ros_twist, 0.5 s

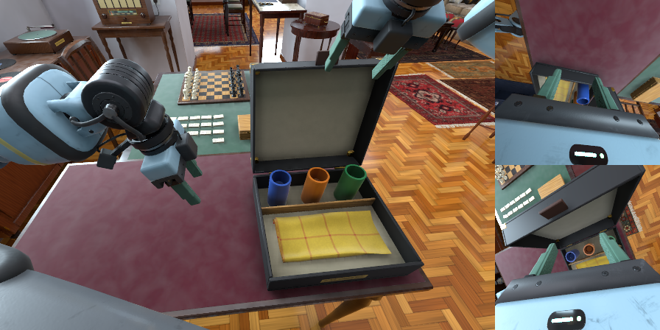R 625 -66 1171, 44 18 -88, 16 -98 -12, 80. L 419 193 991, 11 -26 -96, 94 35 1, 60. Base. Head 15 46. Camera 185 21 1328, 67 18 -72, 26 -97 0

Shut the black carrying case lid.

right_twist: {linear: {x: 0.051, y: 0.055, z: 0.077}, angular: {x: -0.17, y: -0.26, z: 0.33}}
right_gripper: {position: 0.080}
left_twist: {linear: {x: 0.000, y: 0.000, z: 0.000}, angular: {x: 0.00, y: 0.00, z: 0.00}}
left_gripper: {position: 0.060}
cmd_vel: {linear: {x: 0.000, y: 0.000}, angular: {z: 0.000}}
head: {pan: 0.00, tilt: 0.00}
